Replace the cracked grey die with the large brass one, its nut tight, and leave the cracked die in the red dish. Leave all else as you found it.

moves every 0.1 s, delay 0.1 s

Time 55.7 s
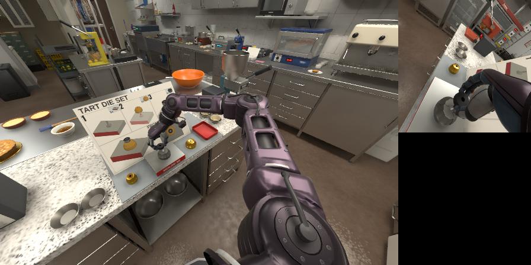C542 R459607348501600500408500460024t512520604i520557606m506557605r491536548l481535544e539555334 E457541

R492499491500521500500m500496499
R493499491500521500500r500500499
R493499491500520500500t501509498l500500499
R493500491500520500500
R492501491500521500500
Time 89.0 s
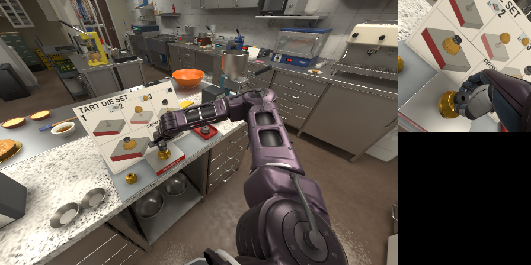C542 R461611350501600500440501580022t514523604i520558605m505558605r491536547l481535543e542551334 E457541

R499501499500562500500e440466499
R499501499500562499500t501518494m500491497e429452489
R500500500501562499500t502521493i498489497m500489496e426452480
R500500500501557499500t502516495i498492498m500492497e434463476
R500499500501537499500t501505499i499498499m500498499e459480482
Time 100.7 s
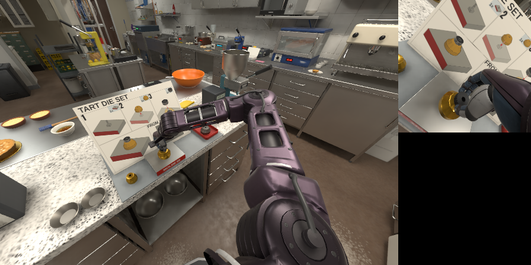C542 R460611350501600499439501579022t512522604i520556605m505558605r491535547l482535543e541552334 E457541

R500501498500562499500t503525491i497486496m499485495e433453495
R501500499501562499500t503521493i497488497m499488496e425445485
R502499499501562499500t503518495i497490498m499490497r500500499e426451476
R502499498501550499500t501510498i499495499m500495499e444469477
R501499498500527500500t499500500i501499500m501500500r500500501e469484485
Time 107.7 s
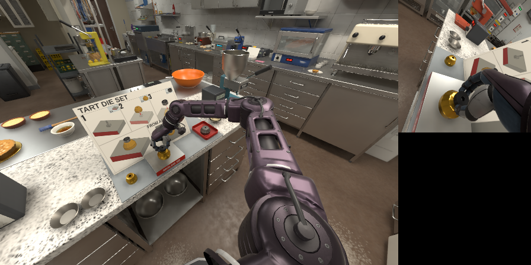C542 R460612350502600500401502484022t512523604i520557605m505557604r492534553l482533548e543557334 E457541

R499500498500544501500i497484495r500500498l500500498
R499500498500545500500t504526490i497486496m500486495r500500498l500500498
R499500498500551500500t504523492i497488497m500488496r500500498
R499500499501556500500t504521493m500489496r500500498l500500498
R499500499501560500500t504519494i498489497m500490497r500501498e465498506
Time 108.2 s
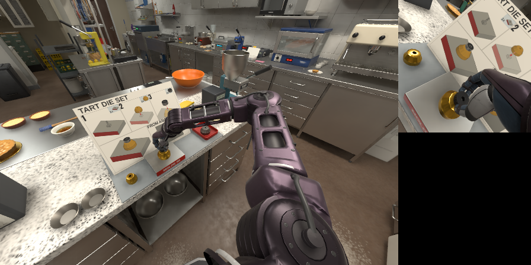C542 R460612349500600499425501566022t512523604i520557605m504557605r492534550l482534545e543553334 E457541

R499500498500562500500t503517495i499489497m501491497l500501498e451485505
R499501497500562499500t502516495i499490497m501492497e436462499
R499501498500562498500r500501499e427447490
R500500499501562498500t503514496i499491497l500501499e424448480
R501499499501557498500t502511497i499493498m500493498e434462476
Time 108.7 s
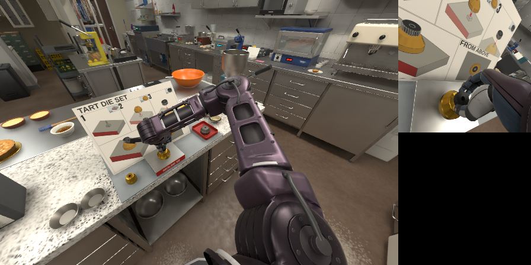C542 R460612349499600499508501600022t512522604i520557605m505557605r492535548l482535543e520541333 E457541

R500499499501537499500t500503500i500498500m500498500l500500501e457477481
R500499499500510499500t499499500i500502500m500502500r500499501l500499501
R501499499500478499500t500497500i500504500m500504500e510490499
R501500499500454499500t501497500i499504500m500504500
R501500497499441500500e553507514
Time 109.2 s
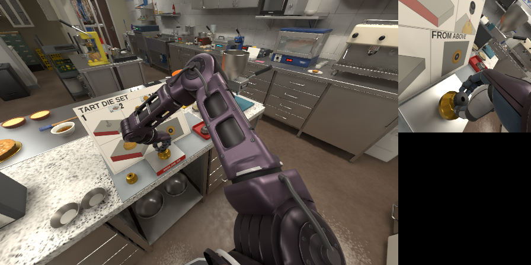C542 R461612350500600500547500588027t512520604i521559605m505559605r492534548l482534544e505529327 E457541

R500499497499439500500i500501500m500501500e568526519
R500499498500438500500t500498500r500500502l500500501e574541517
R500499499501439501500e569545509
R501499500500441501500t500499500r500500504l501499504e558534501
R501499500500444500500l500500503
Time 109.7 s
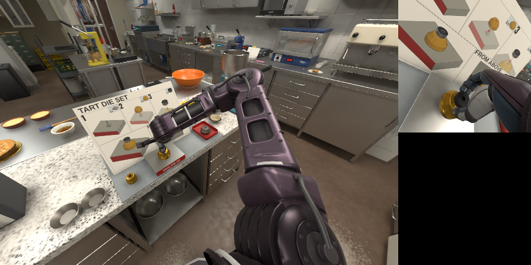C542 R460612349501600499442501581032t512517604i520562605m505562605r492534550l481534545e539544333 E457541

R500499500500449501500l500500503
R499499500500455501500r500500502
R499499501500460501500r500500503l501499503e506516501
R499499501500459501500l501499502e502528503
R500499500500457501500e497534504
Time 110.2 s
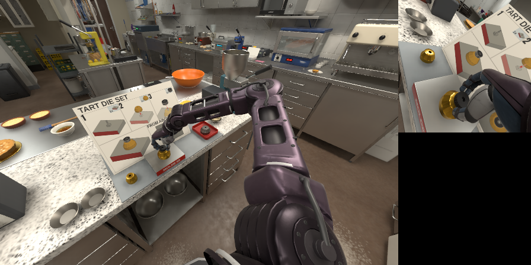C542 R460612350501600500401501515033t512517604i520562605m505562605r492534554l482533549e545550333 E457541

R500499499500453501500t500505500i500495500m500496500
R500500498500448500500
R499499498500447501500i500495500m500496500
R499499498500463501500t500501500i499499500m501500500
Rt501513497i499495499m500495498r500500499l500500499
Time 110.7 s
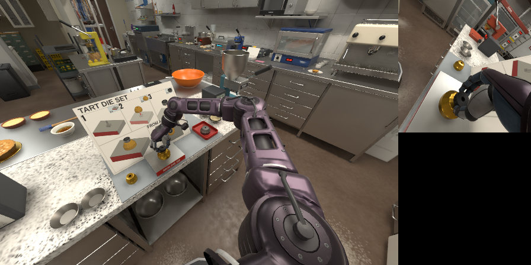C542 R460612350500600500417500445026t513520604i520558605m505559605r492534555l482533550e536559335 E457541

Rt502525492i498489497m500489496r500500497l500500498
R500500498500499499500t502526490i499487496m499488495
Rt501520494i499490497m499491497l501500498
R499499498t501521493i499488497m499489497r499500498l501500498
R499499498501501500500t501526491i498487496m500487496r499500498
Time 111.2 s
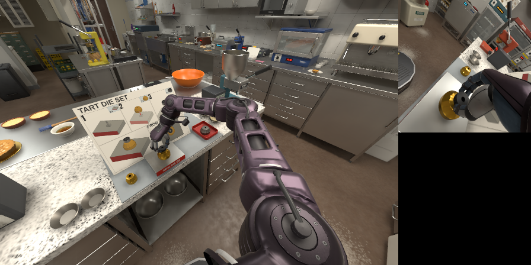C542 R460612350500600499426500433022t514522604i520556605m505557604r492534553l482533548e532560335 E457541

R499499499501515500500t502528489i498486496m500487495r500500498l500500498
R500500499501537500500t501523492i498490497m500490496r500500498l500500498
R500500499501551500500t500518495i499493498m500493498r500500498
R501500499500552500500t500514496i499494498m500495498r500500498l500500498
R500500499500549500500m500494498r500501498e520484495
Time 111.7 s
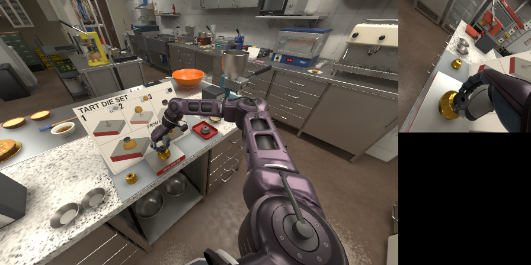C542 R460612350501600501403501476022t513522604i520556605m505557605r492534549l482533545e543557334 E457541

R500500499500547500500m500492497l500501499
R500500498500545501500t502516495i499491498m500491497
R500500499500546501500t503523492i498488496m499488495r500501499
R500500499500551500500t504525491i498487496m499486495l500501499
R500500499500556500500t504525491
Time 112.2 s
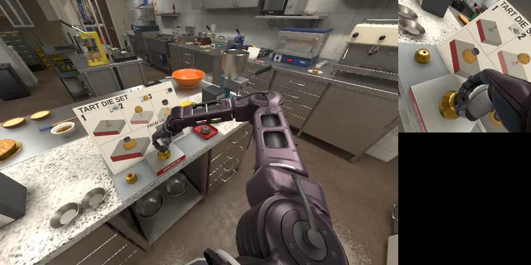C542 R460612349500600500410500544022t512522604i520556605m506558605r492535548l482534543e547553333 E457541

R500500499500560500500t504526490i498486496m500485495r499501499e464499506
R500500499500562500500e451485505
R499501498500562499500t504523491i498487496m499487495e437463500
R500501498500562498500t503521493i498489496m499489496e426447490
R501500499500562498500t503518494i498491497m499490496e424447480
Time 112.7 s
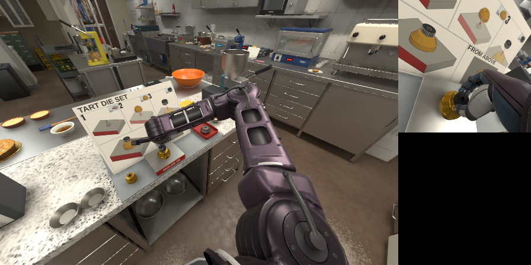C542 R460612349499600499487501599022t512523604i521556605m506558605r491536547l482535542e528547334 E457541

R501499499501558498500t502512497i498494498m500493498e433462476
R501499499501537498500t500504499i499498500m500498500e457478481
R501499499500510499500t499499500i500501500m500502500
R502499499500477499500t500497500i501503500m500504500e510489499
R501499498500454500500t500496500i501504500m500505500
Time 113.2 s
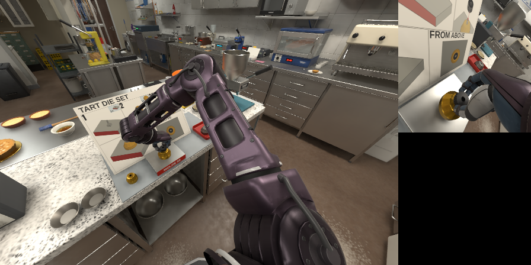C542 R461612350500600500555500583024t513521604i520557605m505559605r491536547l482535542e504530327 E457541

R501500497499441500500m500502500e552507514
R500500497499438500500i500502500e568527519
R500500499500439500500i499501500r500499503l500499503e574542517
R499499500501439501500t500499500e569544509
R500498500501441501500r500498506l501499505e556537502
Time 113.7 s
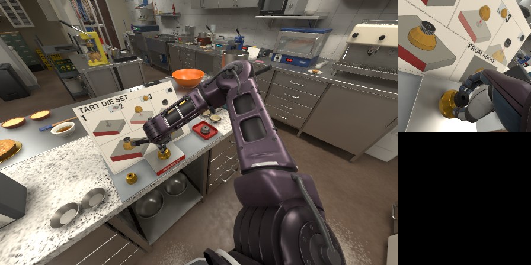C542 R460613349501600499460501592032t513517604i521562605m505562605r491535548l481534544e534541333 E457541

R500498499500443501500r500500504
R500498499500448501500r500500502l500500501
R499498501500455501500r500500502l500500501
R499498501501459501500l500500501e506513500
R499499501500459501500e503526502
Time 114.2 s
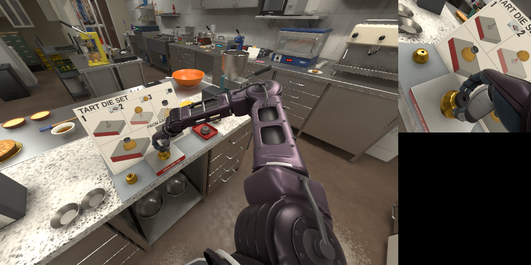C542 R460613349502600500404502528033t513517604i520562605m505562605r491534553l482533548e544547333 E457541

R500500500500457501500r500500502l500500501e499534503
R500499500500453501500t500505500i500495500m501496500l501499502
R499499498500447501500
R498499498500447501500i500495500m500496500
R499499498500463501500t500499500i499499500m499500500
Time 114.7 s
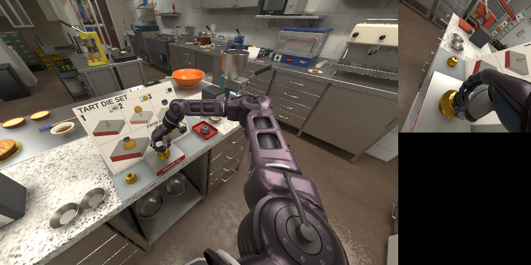C542 R460612350501600500408501461027t513520604i520559605m506560605r491534555l482533550e539557334 E457541

R500499498500489500500t500512497i499495499m500495498r500500499l500501499
R500500499500522499500t501525492i498489497m500490496r500500497l500500498
R500500499501545499500t502532488i498485495m500486495
R500500499501553500500t503530488m499487495l501500498
R500500499501550500500t503530488i498484495m499485495r500500498l501501498e526484494
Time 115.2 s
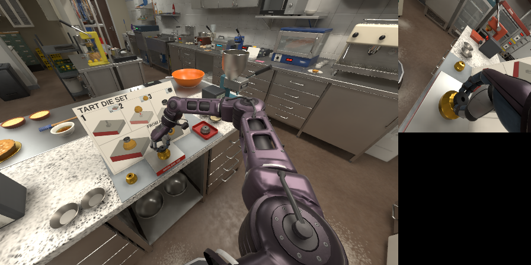C542 R460612350501600500409501459022t513522604i520556605m506557604r491534553l482533549e539558334 E457541

R500500499500547500500t503529488m499485494r500500498
R500500499500546500500t503527489i498485495r500500498l500500498
R500500499500545501500t503523492i499488496m500489496r500500498l500500498
R500500499500548500500t503520494i499490497m500490497r500500498
R500500499500553500500t502518494m500491497r500500498l500500498
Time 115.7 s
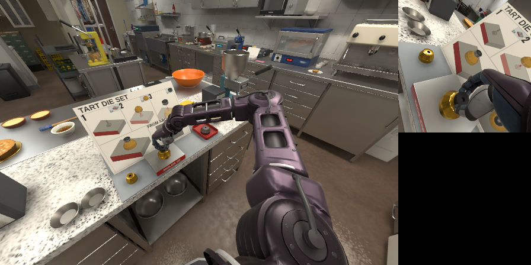C542 R461612350501600500407501537022t513522604i520556605m505557605r492534551l482533546e547552333 E457541

R500500499500559500500t502516495i498490497r500501498l500501498
R499500499501561500500t502515496i498491498e458494506
R499501498500562499500r500501499e443474503
R500501498500561499500r500501499l500501499e432453495
R501500498500562498500t503517495i499490497e426445485
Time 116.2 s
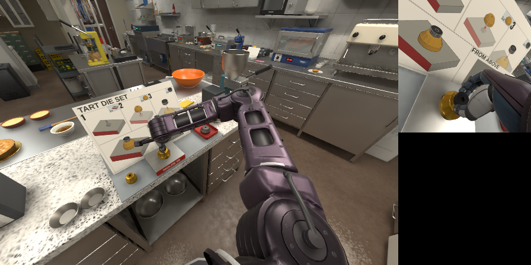C542 R460612349499600499477501597023t513522604i520557605m505558605r492535548l482534543e531549335 E457541

R501500499501563498500e426452476
R501499499501549498500t501508498i499495499m500495499e444471478
Rt499500500i500501500m500501500l500499501e470485486
Rt499499500m500501500
Ri500501500m500501500
